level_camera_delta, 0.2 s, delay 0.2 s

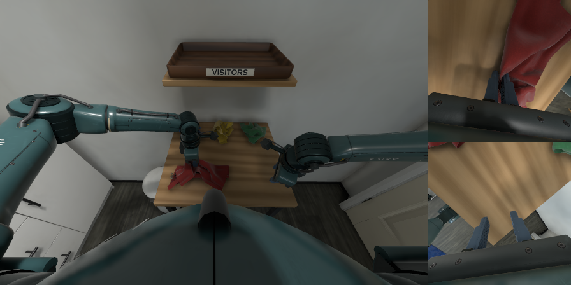R 214 445 253, 0 97 26, 43 -24 87, 41. L -80 502 340, 1 100 -2, 5 -2 -100, 7. Base. Head 0 48. Camera 540, 0 74 67, 100 0 0

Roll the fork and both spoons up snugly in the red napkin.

R500500500 L499517509486500500501 B500500500 E501500
